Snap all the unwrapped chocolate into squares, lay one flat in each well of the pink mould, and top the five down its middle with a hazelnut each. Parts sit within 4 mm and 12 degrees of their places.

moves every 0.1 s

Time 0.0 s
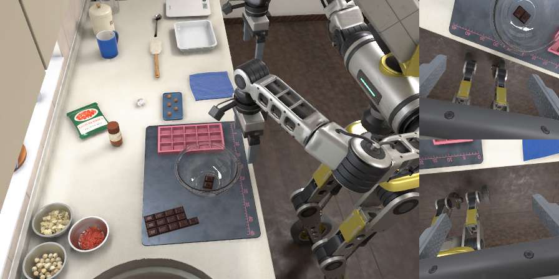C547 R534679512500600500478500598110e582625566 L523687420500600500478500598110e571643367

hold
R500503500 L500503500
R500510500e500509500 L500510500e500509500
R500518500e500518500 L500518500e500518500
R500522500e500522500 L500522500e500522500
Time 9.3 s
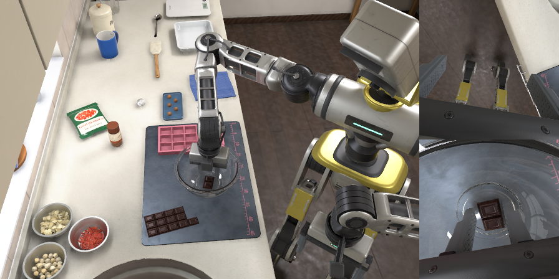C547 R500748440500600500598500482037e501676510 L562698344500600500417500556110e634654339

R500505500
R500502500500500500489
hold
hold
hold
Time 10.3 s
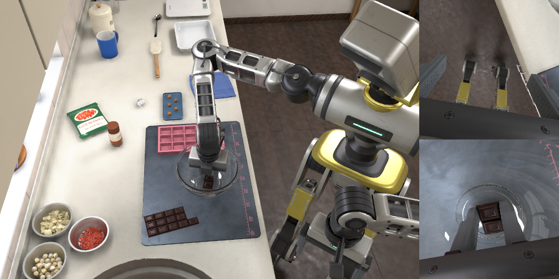C547 R500748440501600506598500482029e498679506 L562698344500600500417500556110e634654339

R501478504491499502500
R501465506497497500500
R501455517499495499500
R503450531500494500500e529484533
R505459547500493500500
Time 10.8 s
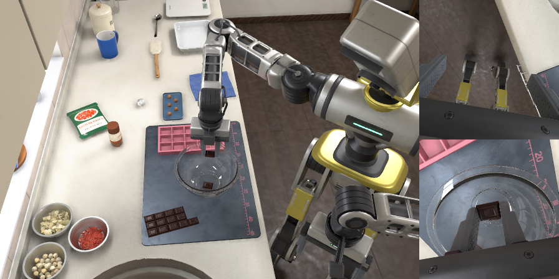C547 R501726450499600500599501490029e509670520 L562698344500600500417500556110e634654339

R506475558500492499500
R506495564501492500500
R506513564501492500500e570489532
R506529559500493499500e561496521
R505539551500494500500e547499512
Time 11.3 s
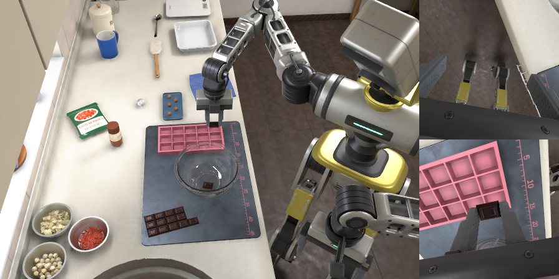C547 R504732484500600499600500504029e544662539 L562698344500600500417500556110e634654339

R504538540501495500500e529501506
R503530528
R501517515
hold
hold
hold
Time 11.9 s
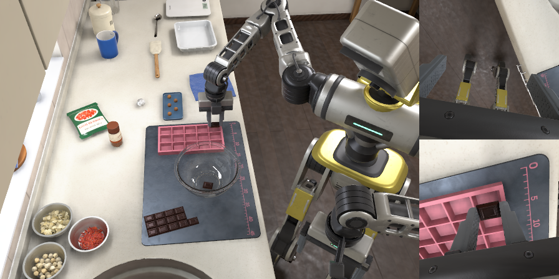C547 R505742494500600500600500507029e553662541 L562698344500600500417500556110e634654339

R499506501
R499511502
R499510501
R499506500
R500503500
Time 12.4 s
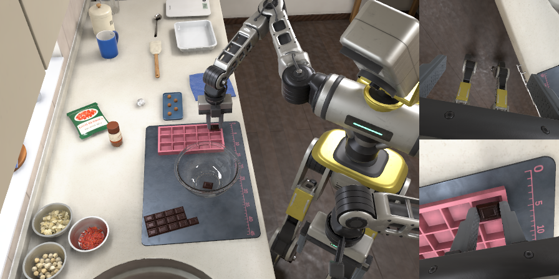C547 R505746494500600500600500507029e551663541 L562698344500600500417500556110e634654339

R500501500499500500508
hold
hold
hold
hold
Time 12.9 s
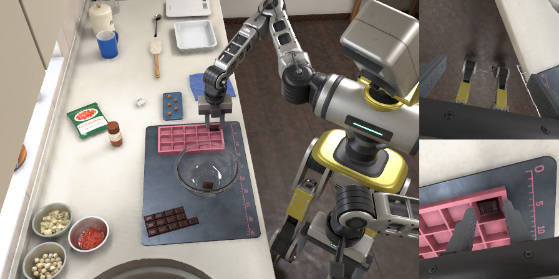C547 R505746494500600500600500507037e552663541 L562698344500600500417500556110e634654339

R500496500
R500491499
R500481497
R499471492501502500500e503497500
R498464478501504500500
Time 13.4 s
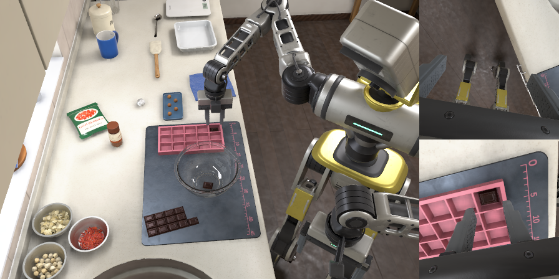C547 R505738493500600500600500506037e553661541 L562698344500600500417500556110e634654339

R496461463500505500500
R495466452500505500500
R494475445500506500500
R494485441500507500500e434511475
R494494439500507500500
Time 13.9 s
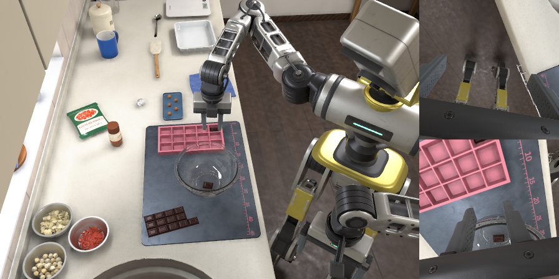C547 R502722467500600501600500495037e529662533 L562698344500600500417500556110e634654339

R494507440499507500500
R494521444499506500500
R495534452499506500500
R496542460499505500500
R497540472500503500500
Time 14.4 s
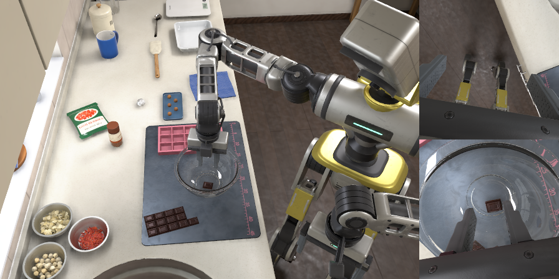C547 R499735438500600500599500484037e501675510 L562698344500600500417500556110e634654339

R498532483
R499519493
hold
hold
hold
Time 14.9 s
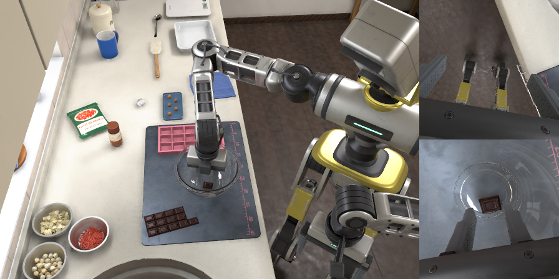C547 R499744434500600500598500483037e498679505 L562698344500600500417500556110e634654339

R500506498499501500500
R501513497
R501513498
R500509500
R500505500
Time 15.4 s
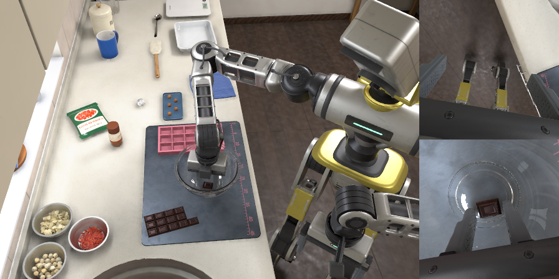C547 R499749433500600500598500482037e498680504 L562698344500600500417500556110e634654339

R500502500500500500490
hold
hold
hold
hold
R500496500500500500497
